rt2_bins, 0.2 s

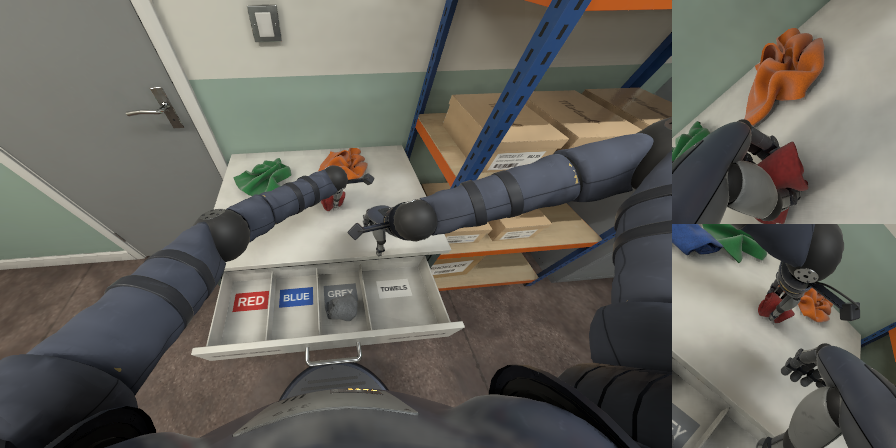R 461 -138 903, 0 -1 -100, 99 14 0, 76, tips 15 1 124, 21 92 125, 4 92 126, -12 93 122, -28 95 107. L 689 -52 815, 1 0 -100, -100 -4 -1, 15, tips 15 -31 125, 21 -62 126, 4 -61 125, -13 -54 122, -27 -56 110. Base. Head -5 52. Camera 125 -7 1405, 61 -5 -79, -9 -100 0

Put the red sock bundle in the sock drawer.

0 128 128 128 128 128 128 52 128 128 128 128 128 128 128 128 128 128 128 128 128 128 128 128 128 137 128 128 128 253 128 128 128 128 128 128 128 128 128 128 128 128 128 128 128 128 128 128 128 128
